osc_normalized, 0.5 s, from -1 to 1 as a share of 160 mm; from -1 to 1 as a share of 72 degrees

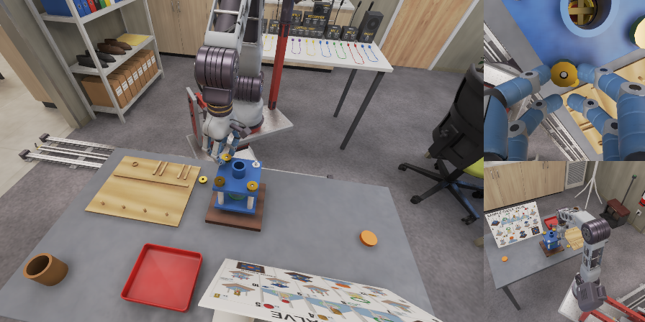R 644 -245 972, 0 0 -100, 48 -88 0, 24, tips 18 -20 146, 18 20 147, -18 10 146, -18 -10 146. Base. Camera 1062 -397 1422, -60 31 -73, 43 90 4

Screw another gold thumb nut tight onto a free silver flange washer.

[-0.014, 0.040, 0.001, -0.001, 0.001, -0.276, 0.92, 0.004, 0.136, -0.083, 0.000, -0.173, -0.140, 0.000, -0.164, -0.125, 0.000, 0.167, -0.124, 0.000, 0.000, 0.000]
